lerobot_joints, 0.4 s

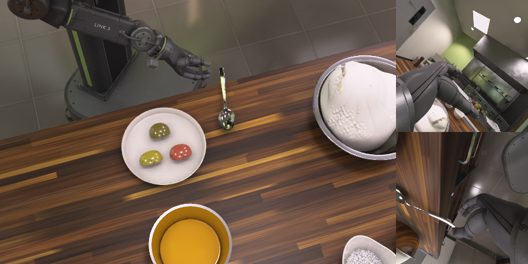R joints -25 17 -25 92 -37 -12 -136, 359 -133 -1, 94 34 1, 2 -4 -100, 32, tips 12 17 105, 20 62 105, 5 61 105, -8 34 56, -18 33 50. L joints 17 32 -22 110 86 -15 38, 551 85 411, 20 -98 6, -96 -21 -21, 81, tips 13 10 103, 18 -89 104, 3 -89 105, -11 -90 102, -24 -88 86. Torso joints 897. Camera 713 -886 1375, -19 38 -91, 88 47 2
{"right_j1.pos": -24.7, "right_j2.pos": 17.4, "right_j3.pos": -25.2, "right_j4.pos": 91.6, "right_j5.pos": -36.9, "right_j6.pos": -11.8, "right_j7.pos": -136.5, "right_grip.pos": 40, "right_thumb_x.pos": 12.5, "right_thumb_y.pos": 16.7, "right_thumb_z.pos": 104.6, "right_index_x.pos": 20.0, "right_index_y.pos": 61.5, "right_index_z.pos": 105.4, "right_middle_x.pos": 5.2, "right_middle_y.pos": 61.2, "right_middle_z.pos": 105.3, "right_ring_x.pos": -8.3, "right_ring_y.pos": 33.8, "right_ring_z.pos": 55.7, "right_little_x.pos": -18.0, "right_little_y.pos": 32.7, "right_little_z.pos": 50.3, "left_j1.pos": 16.9, "left_j2.pos": 32.0, "left_j3.pos": -22.0, "left_j4.pos": 109.6, "left_j5.pos": 85.7, "left_j6.pos": -14.9, "left_j7.pos": 37.8, "left_grip.pos": 100, "left_thumb_x.pos": 12.6, "left_thumb_y.pos": 10.3, "left_thumb_z.pos": 103.3, "left_index_x.pos": 17.8, "left_index_y.pos": -89.0, "left_index_z.pos": 104.3, "left_middle_x.pos": 3.3, "left_middle_y.pos": -89.5, "left_middle_z.pos": 105.3, "left_ring_x.pos": -10.6, "left_ring_y.pos": -90.1, "left_ring_z.pos": 102.1, "left_little_x.pos": -23.6, "left_little_y.pos": -87.9, "left_little_z.pos": 85.7, "t1.pos": 897.1}

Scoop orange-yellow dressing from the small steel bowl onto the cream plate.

{"right_j1.pos": -18.7, "right_j2.pos": 18.2, "right_j3.pos": -28.5, "right_j4.pos": 88.9, "right_j5.pos": -34.2, "right_j6.pos": -14.6, "right_j7.pos": -136.2, "right_grip.pos": 40, "right_thumb_x.pos": 12.4, "right_thumb_y.pos": 16.5, "right_thumb_z.pos": 104.6, "right_index_x.pos": 20.1, "right_index_y.pos": 61.6, "right_index_z.pos": 105.6, "right_middle_x.pos": 5.2, "right_middle_y.pos": 61.2, "right_middle_z.pos": 105.3, "right_ring_x.pos": -8.6, "right_ring_y.pos": 33.6, "right_ring_z.pos": 56.0, "right_little_x.pos": -17.5, "right_little_y.pos": 32.7, "right_little_z.pos": 50.7, "left_j1.pos": 16.9, "left_j2.pos": 32.0, "left_j3.pos": -22.0, "left_j4.pos": 109.6, "left_j5.pos": 85.7, "left_j6.pos": -14.9, "left_j7.pos": 37.9, "left_grip.pos": 100, "left_thumb_x.pos": 12.6, "left_thumb_y.pos": 10.3, "left_thumb_z.pos": 103.3, "left_index_x.pos": 17.8, "left_index_y.pos": -89.0, "left_index_z.pos": 104.3, "left_middle_x.pos": 3.3, "left_middle_y.pos": -89.5, "left_middle_z.pos": 105.3, "left_ring_x.pos": -10.6, "left_ring_y.pos": -90.1, "left_ring_z.pos": 102.1, "left_little_x.pos": -23.6, "left_little_y.pos": -87.9, "left_little_z.pos": 85.7, "t1.pos": 897.1}
